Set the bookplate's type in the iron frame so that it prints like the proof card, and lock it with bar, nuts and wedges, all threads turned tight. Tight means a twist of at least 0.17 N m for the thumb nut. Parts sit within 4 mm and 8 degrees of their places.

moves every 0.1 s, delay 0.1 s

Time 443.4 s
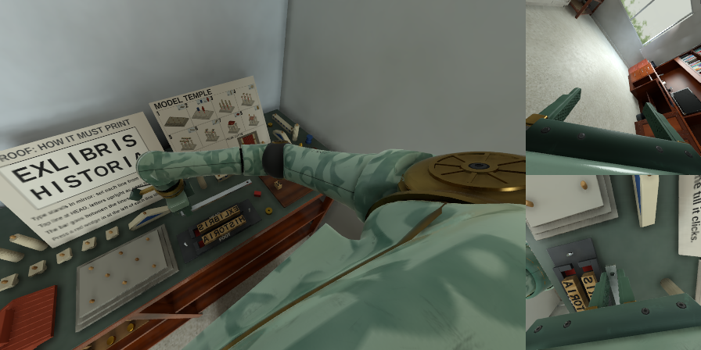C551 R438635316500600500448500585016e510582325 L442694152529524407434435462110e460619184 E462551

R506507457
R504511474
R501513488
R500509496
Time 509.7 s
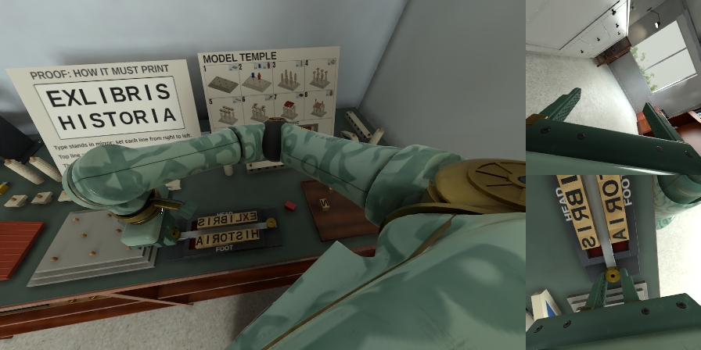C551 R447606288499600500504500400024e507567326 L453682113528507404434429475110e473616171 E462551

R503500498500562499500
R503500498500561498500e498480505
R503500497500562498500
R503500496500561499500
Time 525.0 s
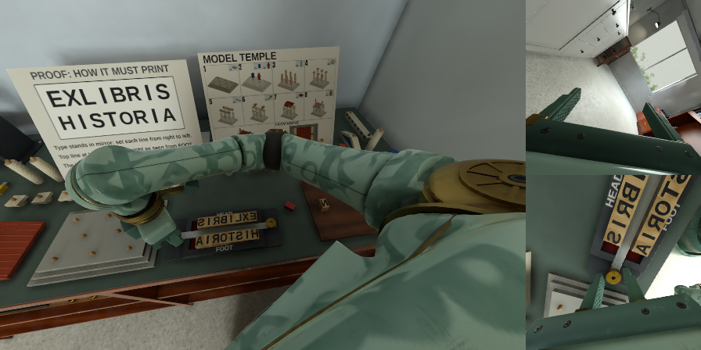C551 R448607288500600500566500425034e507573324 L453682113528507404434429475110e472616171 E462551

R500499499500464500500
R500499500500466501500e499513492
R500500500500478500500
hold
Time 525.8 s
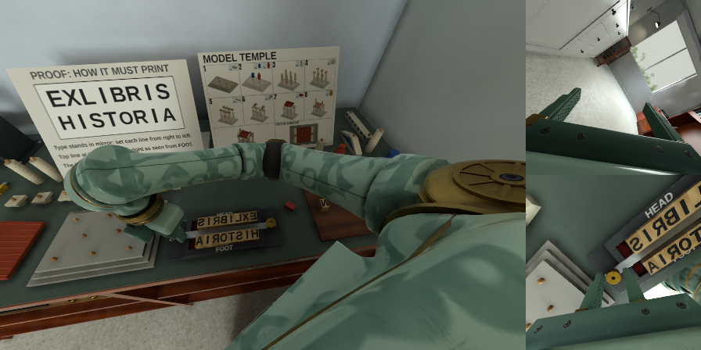C551 R448607288500600500595500469034e507577321 L453682113528507404434429475110e473616171 E462551

R500499499500525500500
R500500499500547500500
R500500499500558500500e501483509
R500500499500560500500
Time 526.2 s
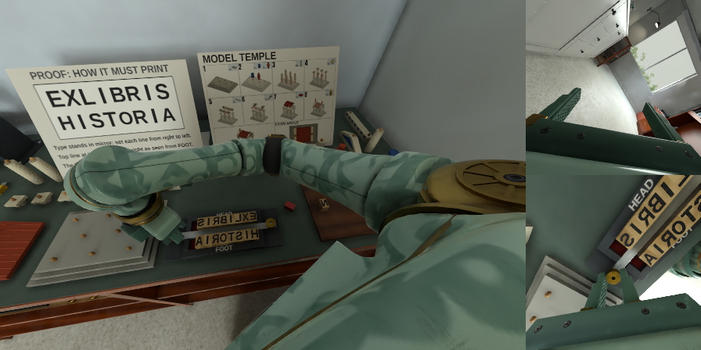C551 R448607288500600500579500439024e507574323 L453682113528507404434429475110e472616171 E462551

R500500499501561500500
R500500499501561499500e498481508
R500500499500560499500
R500500498500560500500
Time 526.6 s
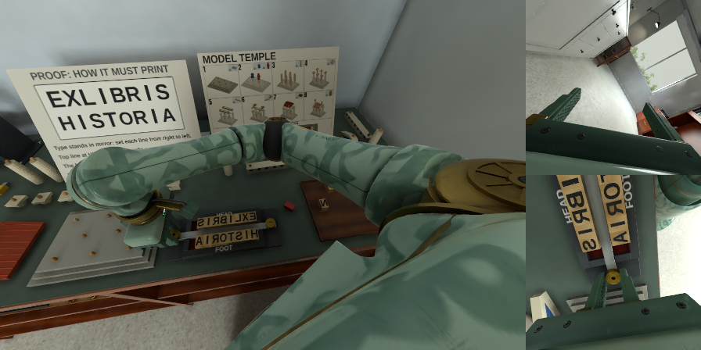C551 R448607288500600500504500400024e507566327 L453682113528507404434429475110e472616171 E462551

R500500498501560500500
R500500498501561499500e498482504
R500500498500561499500
R500500498500561499500
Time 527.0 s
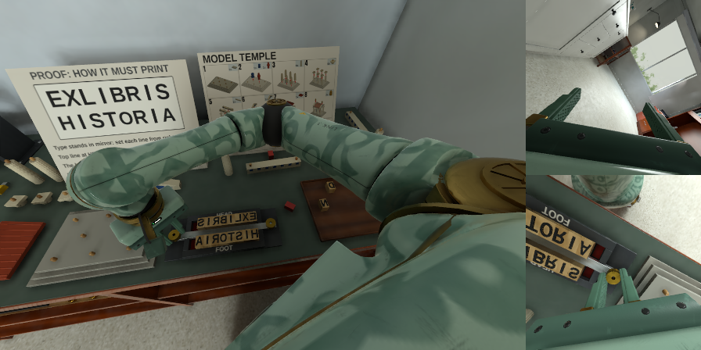C551 R448607288500600500427500432024e507558329 L453682113528507404434429475110e472616171 E462551

R500500498500561499500
R500500498500560499500
R500500498500560499500e497482500
R500500498500561499500
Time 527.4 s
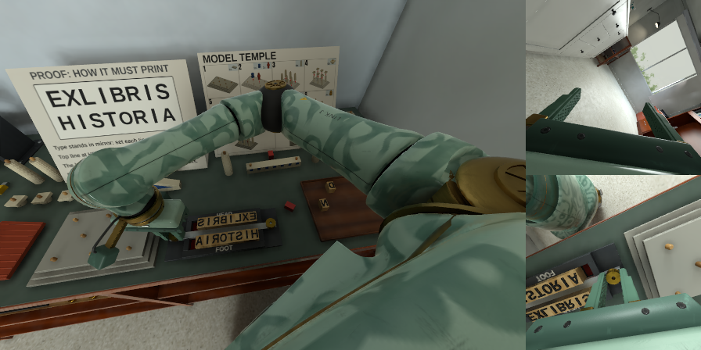C551 R448607288500600500401500513024e506550331 L453682113528507404434429475110e472616171 E462551

R500500498500561499500
R500500498500560499500
R500500498500560499500
R500500497500560499500e497483497
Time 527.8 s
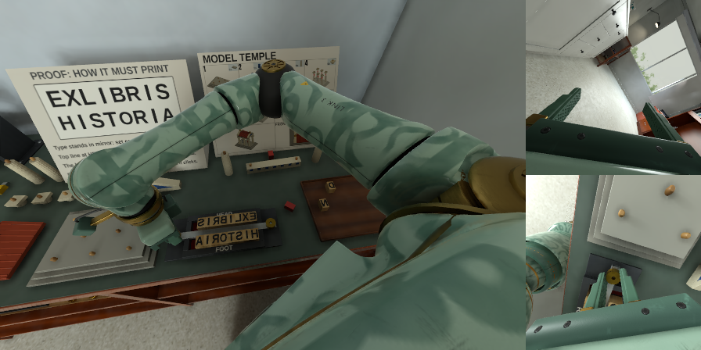C551 R448607288500600500446500584024e505541330 L453682113528507404434429475110e472616171 E462551

R500500497501561500500
R500500497501560500500
R500500497500560500500
R500500497500560500500
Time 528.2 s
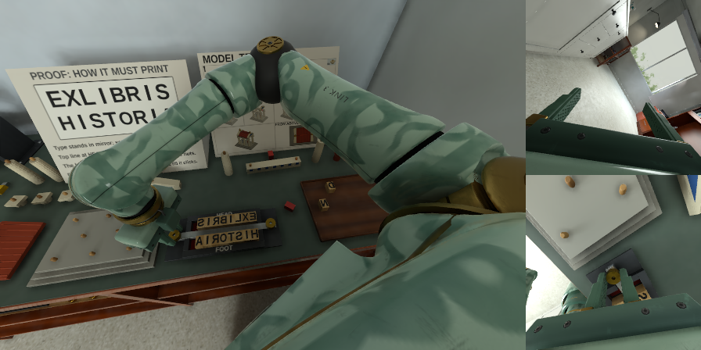C551 R447607288500600500530500595024e504533329 L453682113528507404434429475110e472616171 E462551

R500500497500561499500
R500500497500560499500
R500500497500561499500
R500499497501557500500
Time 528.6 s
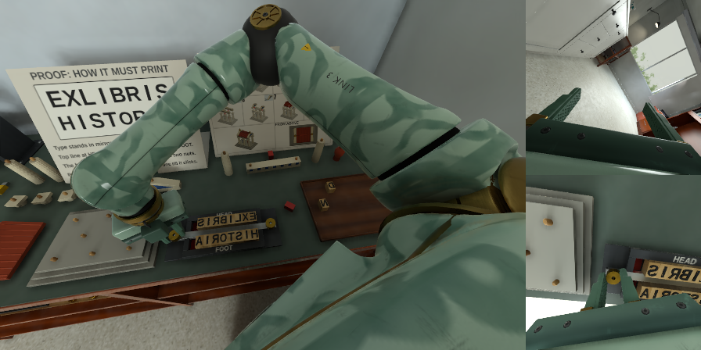C551 R447607288500600500592500538024e502524326 L453682113528507404434429475110e472616171 E462551

R500499497501536500500
R500499497500514500500
R500499497499502500500
hold
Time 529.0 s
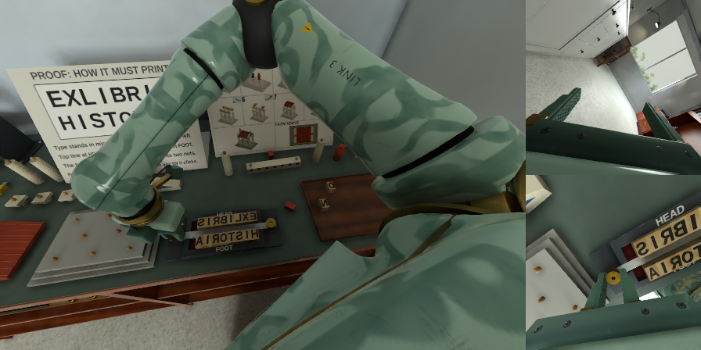C551 R448607288500600501599500485024e501518322 L453682113528507404434429475110e472616171 E462551

R500499497499500500511
R500500498
R500500499499495500500
R501500501499475500500
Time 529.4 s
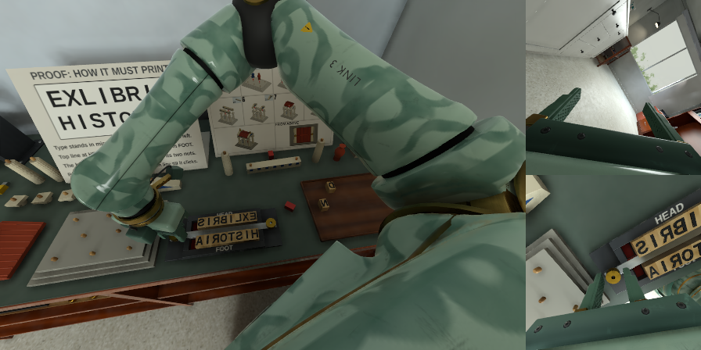C551 R448607288500600500599500484035e501518322 L453682113528507404434429475110e472616171 E462551

R501500501499453500500
R500500500500441500500
R500500500500440500500
R500499500500439500500e505525510
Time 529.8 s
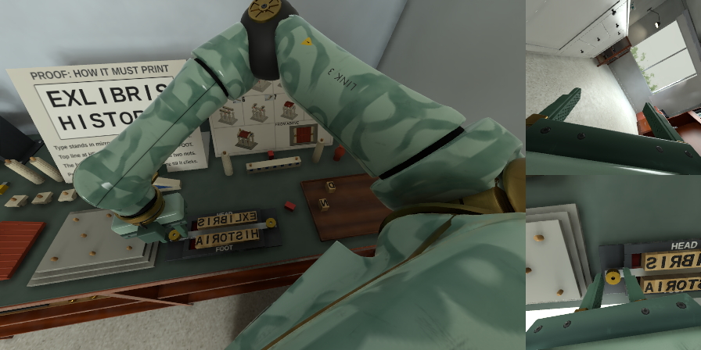C551 R448607288500600499592500539035e502524326 L453682113528507404434429475110e472616171 E462551

R501499500499439500500
R500500500499440500500
R500500500500440500500
R500500499500439500500
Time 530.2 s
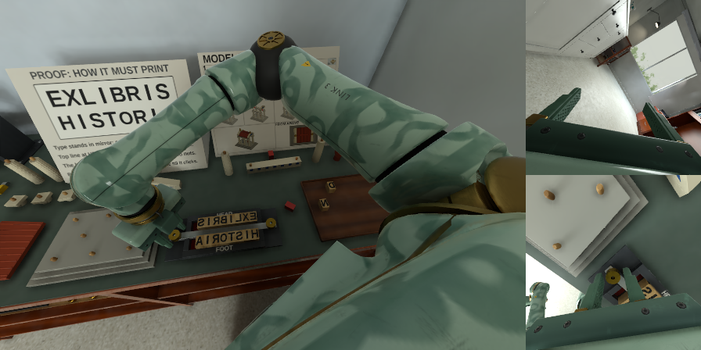C551 R448607288500600499530501596035e504534329 L453682113528507404434429475110e473616171 E462551

R501500500499439500500
R500500500499439500500
R500500500500439501500
R500500500500439501500
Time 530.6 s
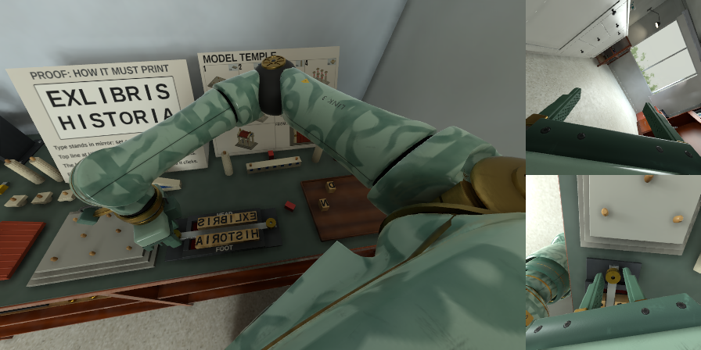C551 R448607288501600499446501584035e505542330 L453682113528507404434429475110e472616171 E462551

R501500500500440500500
R501500500499439500500e502522499
R500500500499440500500
R500500500500439500500
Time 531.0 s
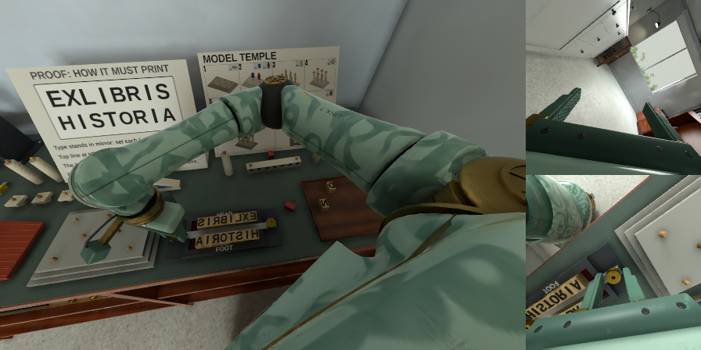C551 R448607288500600500401500513035e506550331 L453682113528507404434429475110e473616171 E462551

R500499500500440501500
R500499499500439501500e502521496
R501500500500439500500
R501500500500439500500
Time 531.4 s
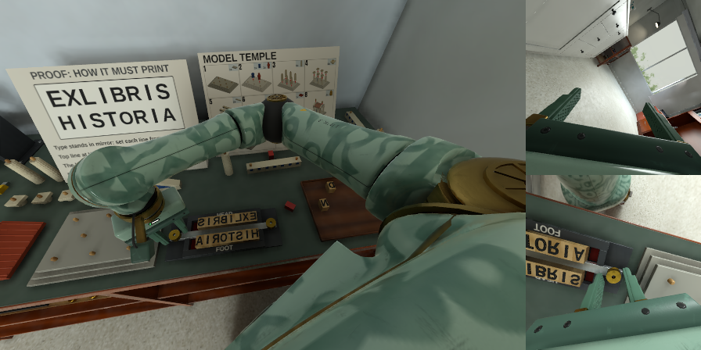C551 R448607289500600500427500432035e507558330 L453682113528507404434429475110e472616171 E462551

R500500500499440500500
R500500500499440500500e501522493
R500500500500439501500
R500500500500439501500
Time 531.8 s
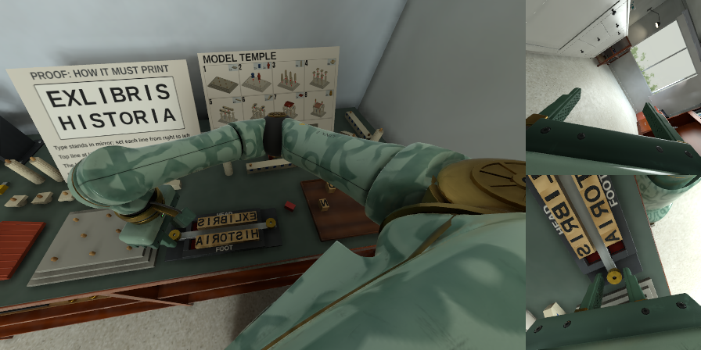C551 R448607289501600499505499400035e507566327 L453682113528507404434429475110e472616171 E462551

R500499500500439500500
R500499500500439500500e500520489
R500500500499444500500
R501500500500464500500
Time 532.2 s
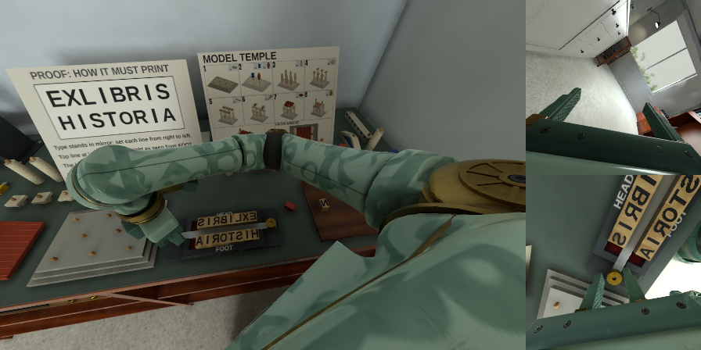C551 R448607289500600500580500440035e507574323 L453682113528507404434429475110e473616171 E462551

R500500500500486500500
hold
hold
R500499498500501500466
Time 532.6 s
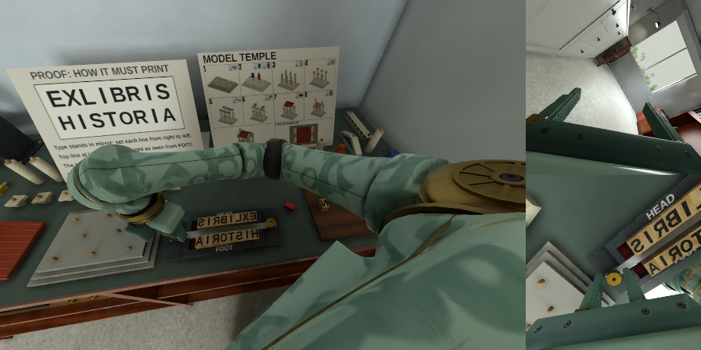C551 R448607289500600499595499469035e507577322 L453682113528507404434429475110e472616171 E462551

R500499497500505500500
R500499497501524500500
R500499498501546500500e500486508
R500499498500558500500
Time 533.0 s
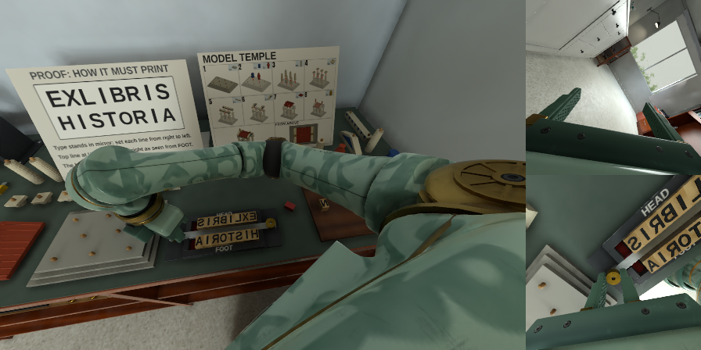C551 R448607288500600500590499456024e507576322 L453682113528507404434429475110e472616171 E462551

R500499498500561500500
R500499498501562500500e499481509
R500499498501562500500
R500499499501562500500
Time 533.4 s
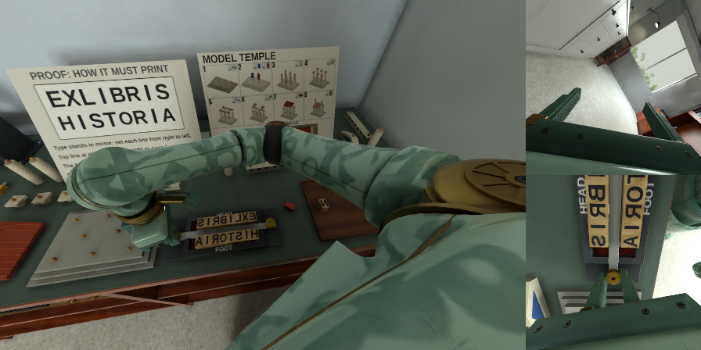C551 R448607288500600500527500404024e507568326 L453682113528507404434429475110e472616171 E462551

R499499499500562500500
R499499499500561500500e499481505
R499499499501560500500
R500499499501561499500
